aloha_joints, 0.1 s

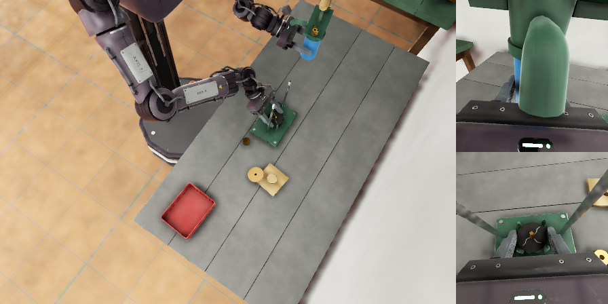R joints 43 20 -98 81 9 -61 90, 521 -1 828, 70 0 -71, 0 -100 0, 58. L joints 0 47 -60 103 62 -24 36, 496 268 944, 95 18 -25, 19 -98 0, 57. Torso joints 854. Base. Camera 697 -558 1974, -20 28 -94, 83 56 -1
[-0.005, 0.822, -1.047, 1.806, 1.074, -0.421, 0.635, 0.52, 0.759, 0.341, -1.715, 1.407, 0.156, -1.063, 1.571, 0.52, 0.854, 0.000, 0.000, 0.000]

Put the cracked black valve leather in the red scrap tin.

[-0.007, 0.824, -1.047, 1.813, 1.083, -0.417, 0.628, 0.36, 0.759, 0.342, -1.715, 1.410, 0.157, -1.065, 1.570, 0.46, 0.855, 0.000, 0.000, 0.000]
